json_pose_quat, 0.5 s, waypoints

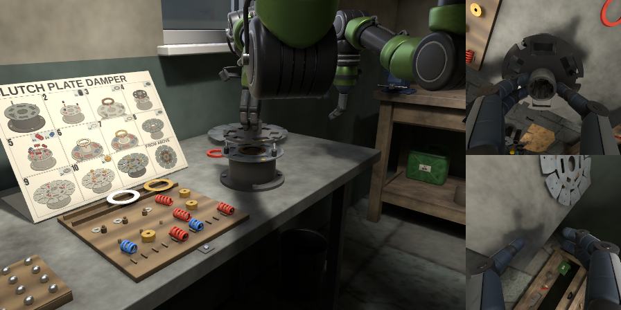R 408 -435 148, 52 -33 -79, 66 -43 61, 60, tips 0 -39 145, 12 38 146, -12 38 146. L 461 -148 140, 0 2 -100, 44 -90 -2, 37, tips 0 26 145, 12 -28 146, -12 -27 146. Base. Camera -86 529 347, 64 -70 -32, -74 -67 -1
{"right": {"position": [0.408, -0.435, 0.148], "rotation": [0.284, 0.831, 0.452, 0.156], "gripper": 0.060, "thumb": [0.000, -0.039, 0.145], "index": [0.012, 0.038, 0.146], "middle": [-0.012, 0.038, 0.146]}, "left": {"position": [0.461, -0.148, 0.140], "rotation": [0.009, -0.974, -0.227, -0.003], "gripper": 0.037, "thumb": [0.000, 0.026, 0.145], "index": [0.012, -0.028, 0.146], "middle": [-0.012, -0.027, 0.146]}, "base": [0.000, 0.000, 0.000]}

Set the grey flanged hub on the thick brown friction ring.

{"right": {"gripper": 0.061, "thumb": [0.000, -0.040, 0.145]}, "left": {"position": [0.461, -0.146, 0.131], "rotation": [0.012, -0.975, -0.223, -0.008], "gripper": 0.022, "thumb": [0.000, 0.004, 0.136], "index": [0.012, -0.009, 0.141], "middle": [-0.012, -0.007, 0.140]}}
